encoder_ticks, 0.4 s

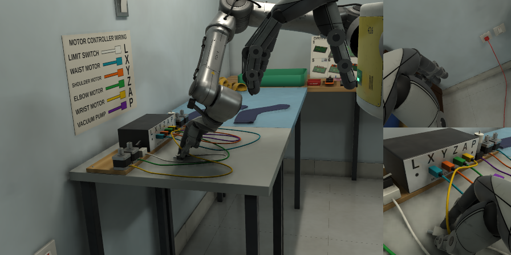R joints 102 22 -115 91 -114 79 1, 641 -50 17, 48 15 -87, 30 -95 0, 1, tips 16 38 134, 18 63 136, 7 47 76, -10 44 67. L joints -20 77 64 128 93 -98 23, 370 564 320, 0 0 -100, -100 0 0, 104, tips 9 10 133, 25 -112 135, 7 -113 135, -11 -113 131. Torso joints 607. Base. Camera 444 1111 403, 13 -96 -25, -99 -12 -6
3212,2294,739,3078,752,2944,2056,1,16,38,134,18,63,136,7,47,76,-10,44,67,1825,2924,2774,3504,3101,928,2312,104,9,10,133,25,-112,135,7,-113,135,-11,-113,131,607,0,0,2048

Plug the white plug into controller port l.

3265,2334,767,3093,811,2977,2023,0,18,54,129,19,48,131,7,47,71,-10,45,62,1825,2924,2775,3504,3101,927,2311,104,9,10,133,25,-112,135,7,-113,135,-11,-113,131,607,0,0,2048
